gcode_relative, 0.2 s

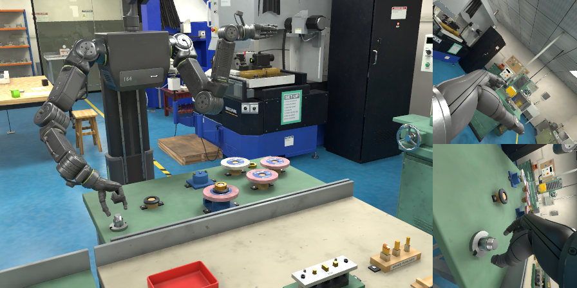R 539 -295 915, 45 10 -89, -19 98 1, 31, tips 13 9 105, 13 70 106, 5 36 62, -8 34 56, -18 32 50. L 373 497 1451, 72 69 0, 69 -72 -2, 81, tips 13 10 103, 18 -89 104, 3 -90 105, -11 -90 102, -24 -88 86. Base. Camera 1716 -663 1498, -80 52 -30, 55 84 -2

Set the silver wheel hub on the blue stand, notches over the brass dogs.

T1 G91 G1 X0.8 Y0.1 Z-17.0 A0.0 B0.0 C0.0 S31.5
T2 G91 G1 X0.4 Y0.5 Z-0.3
